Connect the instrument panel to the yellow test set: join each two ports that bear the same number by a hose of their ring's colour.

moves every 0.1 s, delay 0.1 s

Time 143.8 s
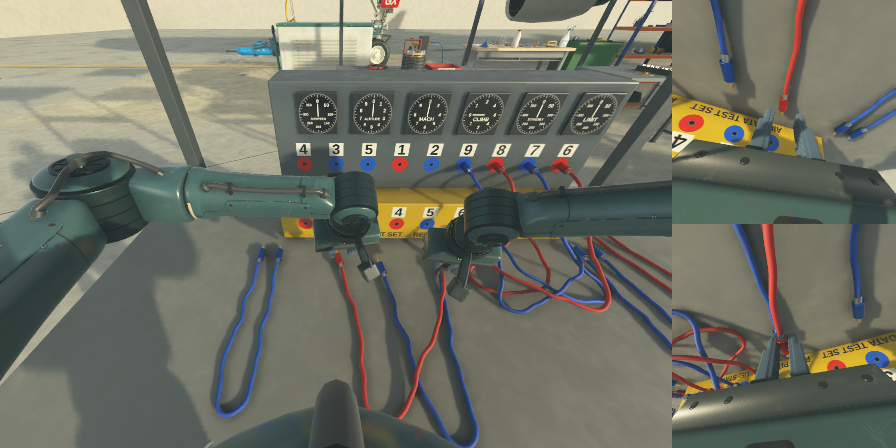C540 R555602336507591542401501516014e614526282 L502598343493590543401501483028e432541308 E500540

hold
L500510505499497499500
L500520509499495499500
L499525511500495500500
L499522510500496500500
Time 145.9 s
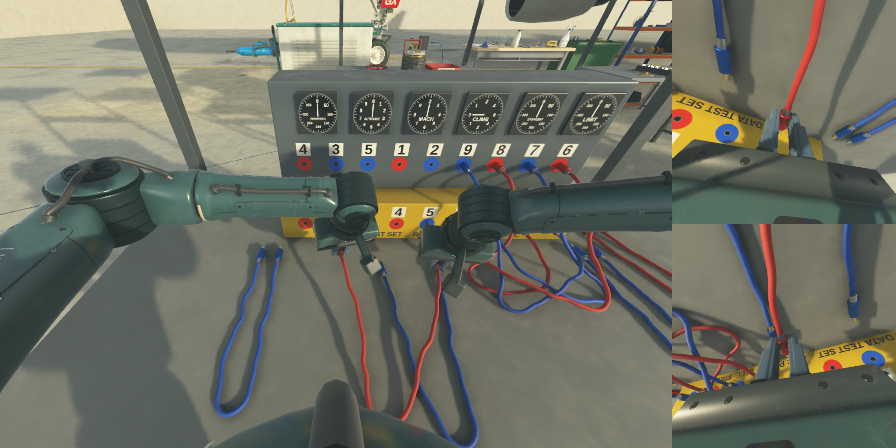C540 R550602340506591542401501512014e610525286 L501596347491591542403501476014e433541308 E500540

R467499532500492501500 L495450498500501500500
R470499528500492501500 L489455508500504500500e488475496
R478499522500494500500 L482463521500506500500
R488499512 L476474532499508500500
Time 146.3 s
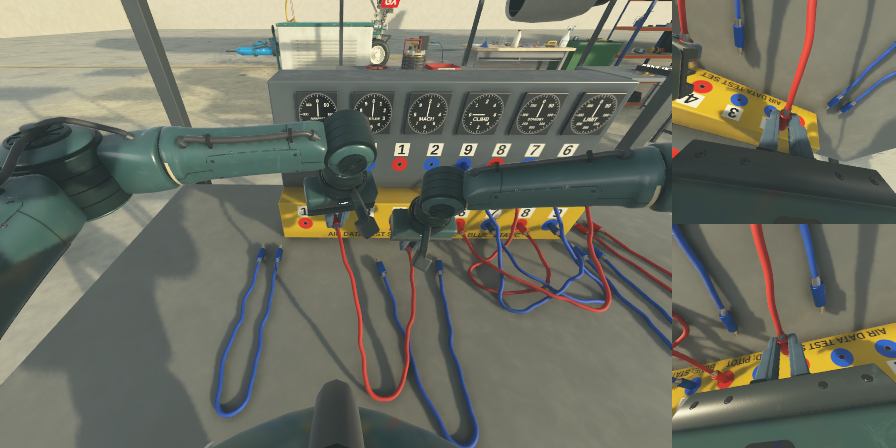C540 R539601352501591541400500502014e600526294 L497576350493591542402501481014e429531307 E500540

Re495497503 L473483538499509500500
R500500500 L471489540500510500500
L473490539501509500500
L477493532501508500500
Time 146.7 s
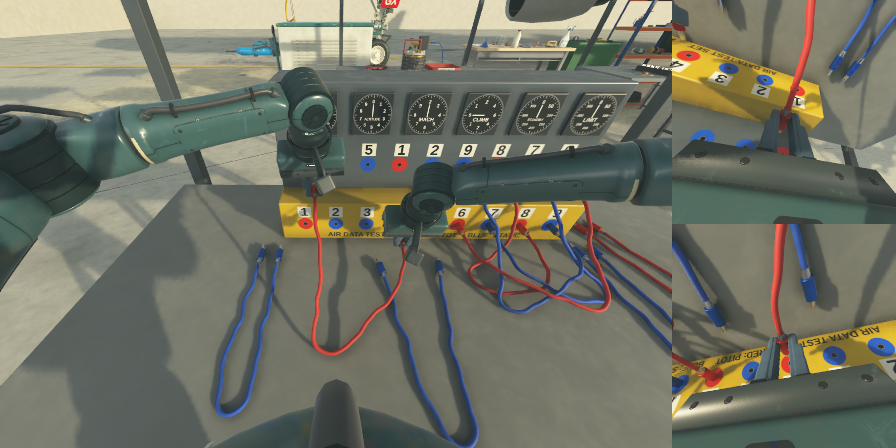C540 R537602353501591541400500502014e599526295 L485571365499591542400501494014e422530305 E500540

R500500500 L483494525500506500500
L491497513
hold
L500500500
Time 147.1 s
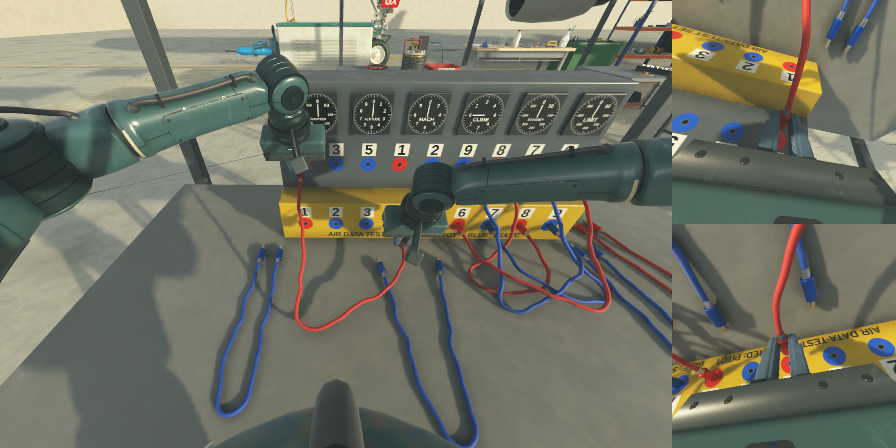C540 R537602353501591541400500502014e599526295 L480569372501591542400501500014e421531305 E500540

hold
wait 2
R501500505 L500499505501501501500
R501500511501499500500 L500499509
R501501513 L501499511
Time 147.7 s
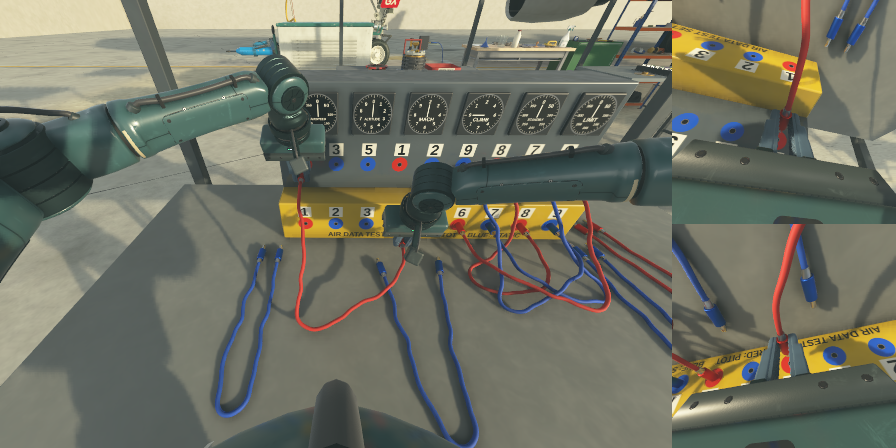C540 R538602354501591541400500502014e598526296 L480569373501590543400501500014e422531305 E500540

R500500511 L501500511
R500500509 L500500510
R500500508 L500500508
R500500506 L500500506
